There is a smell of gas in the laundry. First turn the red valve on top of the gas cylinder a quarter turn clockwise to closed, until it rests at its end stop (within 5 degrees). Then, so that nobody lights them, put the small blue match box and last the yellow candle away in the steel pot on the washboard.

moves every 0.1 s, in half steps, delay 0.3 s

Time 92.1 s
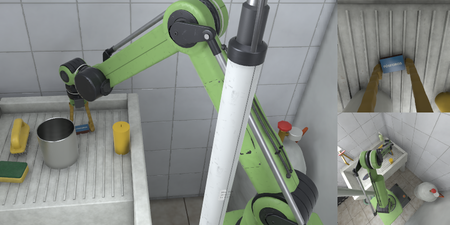C538 R431723497500600500595500533053e521578427

R499498498
R499486498
R499470498
R499446498
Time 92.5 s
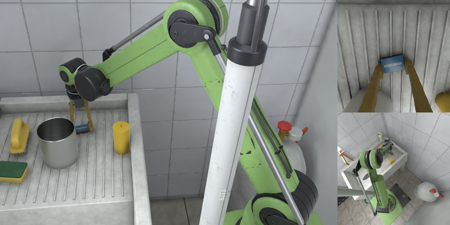C538 R431723497500600500595500533051e521578427

R501426497
R501402496
R496390489
R489390470
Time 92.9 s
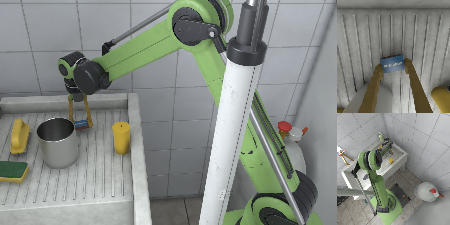C538 R430713498500600499595500533051e525574424

R480398445
R466426419
R457458401
R457482401
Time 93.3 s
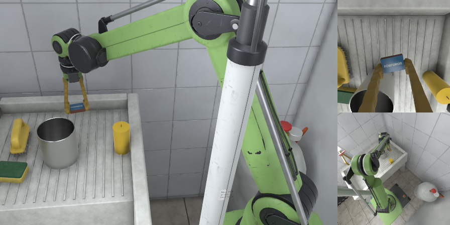C538 R428690492500600500595500533051e533567415

R464494413
R474500435
R482500456500500500500
R491498476
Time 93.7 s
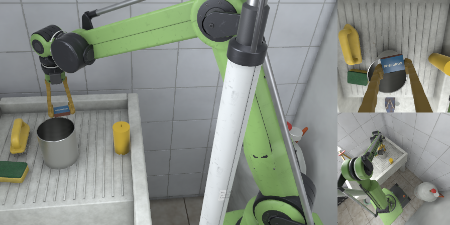C538 R420685472500600500594500533051e534565407

hold
hold
hold
R500514500
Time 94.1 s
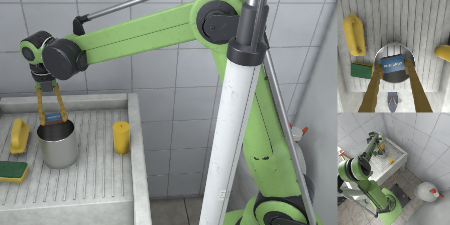C538 R417685466500600500595500533051e533564405

R500532500
R497556503
R498574505
R496586508
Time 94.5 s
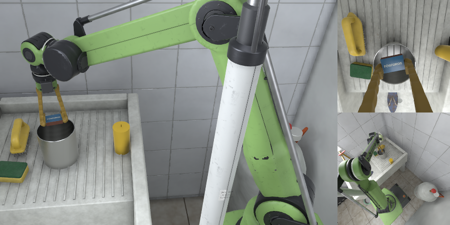C538 R417688467500600500594500533051e532565406

R498588507
R498586505500498500500
R498578505
R499558503
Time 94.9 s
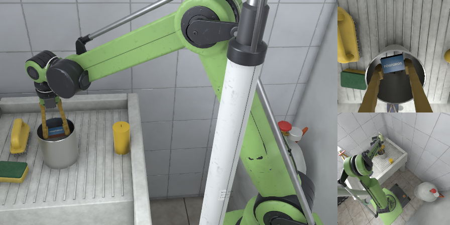C538 R417706468500600500594500533051e524571411

R498540501
R499526498
R499520498
hold
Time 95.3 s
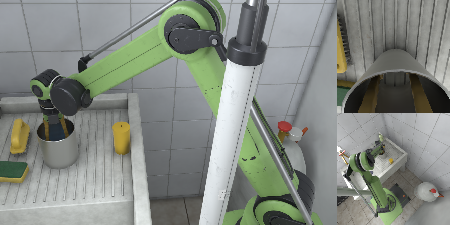C538 R416719469500600500594500534051e517576414

R501500497
hold
hold
R501498497
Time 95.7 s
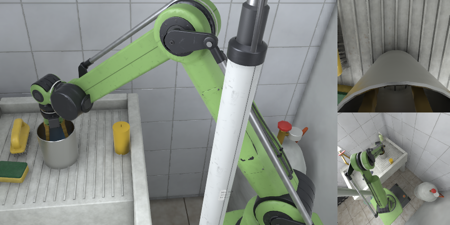C538 R416722469500600500594500534051e516577415

hold
hold
hold
R499498498500500500510
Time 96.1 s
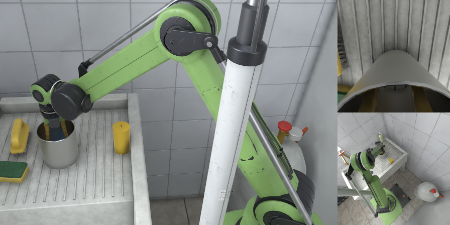C538 R416722469500600500594500534051e516577415

R499498498500500500506
hold
hold
hold
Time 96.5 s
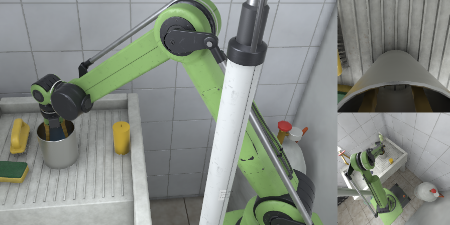C538 R416722469500600500594500534052e516577415

hold
hold
hold
R501494497
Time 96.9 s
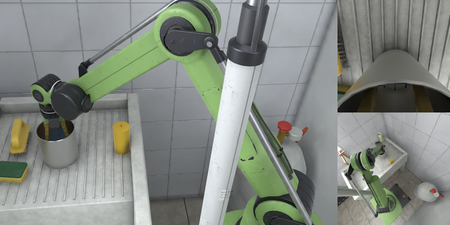C538 R416722469500600500594500534057e516577415

R501482497
R501464497
R502440495
R502416489
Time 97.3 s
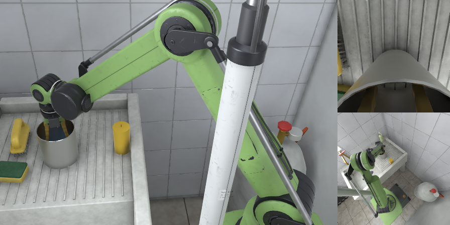C538 R416720469500600500594500534057e517576414

R505394483
R506382483
R510378486
R527394492
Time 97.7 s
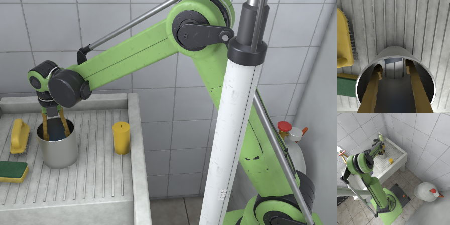C538 R417704468500600500594500534057e525570410

R567432508
R603472520
R618496525
R621504524
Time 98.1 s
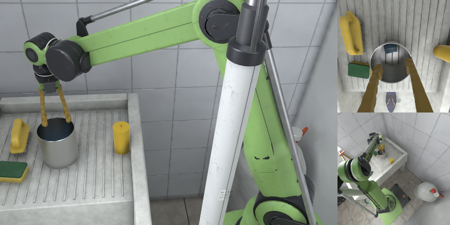C538 R424683467500600500594500534057e538562404

R619504523
R614506522
R606506521
R590506518
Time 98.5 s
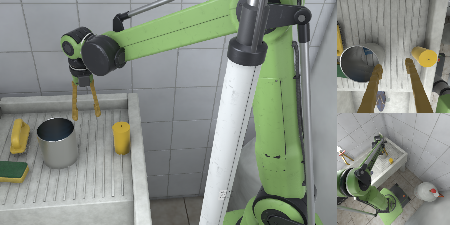C538 R450683473499600500594501534057e555556400

R564502511
R538500505
R516500503
hold
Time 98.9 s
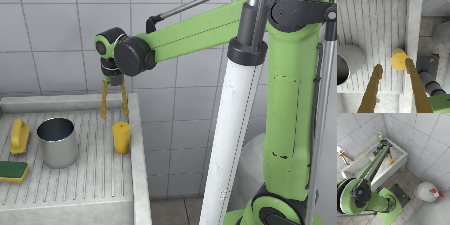C538 R469684477499600500594501534057e565553396

hold
hold
R499508496500500500527
R498518494
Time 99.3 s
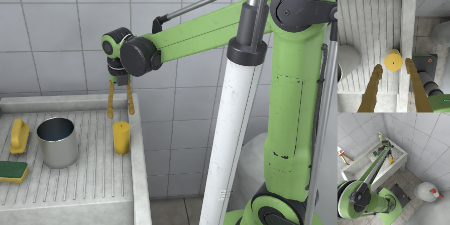C538 R471685478500600500594500534057e566553396

R498524494500502500500
R499528496
R499544496
R499556496
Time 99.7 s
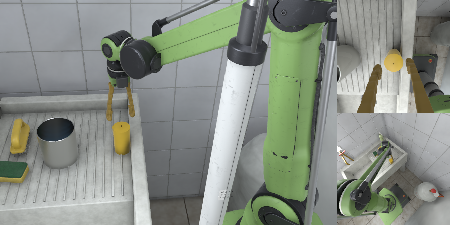C538 R471688477500600500594500533068e564554397

R499556496
R499544496
R499522498
R499506498
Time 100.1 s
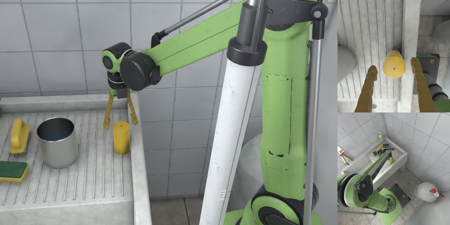C538 R470699477500600500594500533084e558555402

R501498497
hold
R501498497500500500461
hold
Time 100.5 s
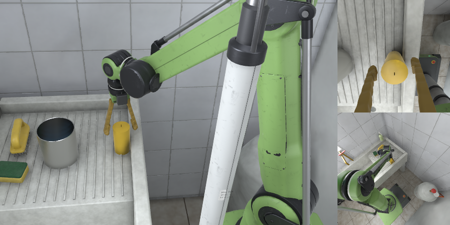C538 R470702477500600500594500533084e556556403

R499498498
hold
hold
hold
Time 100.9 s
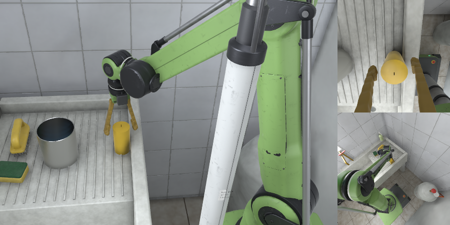C538 R470702477500600500594500533078e557556403

hold
hold
R499496498
R499484498
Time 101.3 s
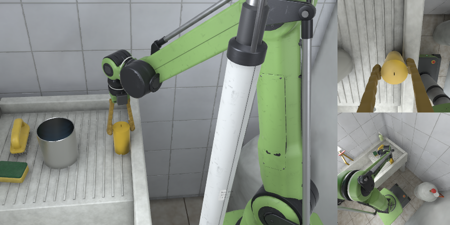C538 R470702477500600500594500533062e556556403

R499468496
R498446494
R494422496
R483402494
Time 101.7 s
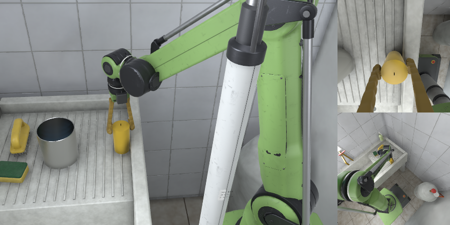C538 R470700477500600500594500533062e558555402

R466392489
R444400482
R425410476
R407434472
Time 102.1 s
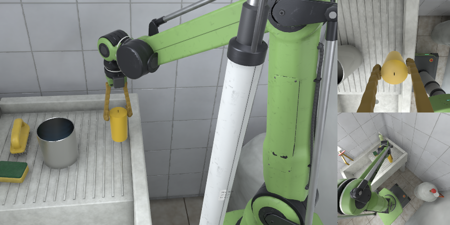C538 R466681476500600500594500533062e565553395

R395454468
R386474467
R386486467
R394494471
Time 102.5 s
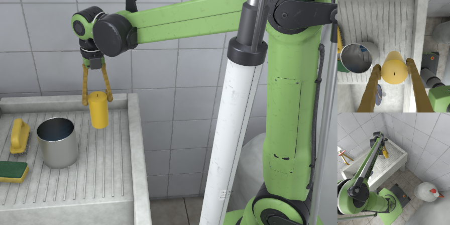C538 R447666470500600500594499533062e560554396

R407498472
R433500480
R457500486
R480498492
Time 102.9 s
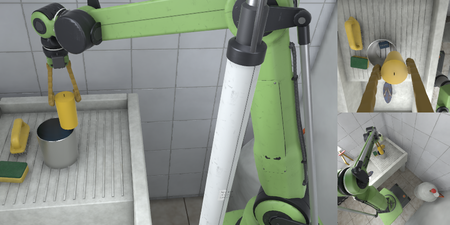C538 R424664464501600500594499533062e545559400

R494498496500500500500
hold
hold
R500512500
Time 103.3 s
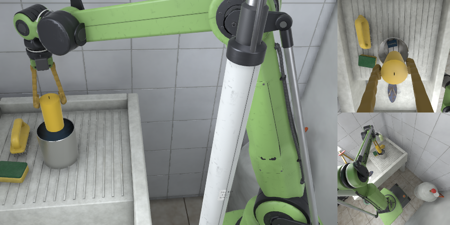C538 R419664463500600500594500533062e541560401

R500532500
R497558499
R501574496
R502586493
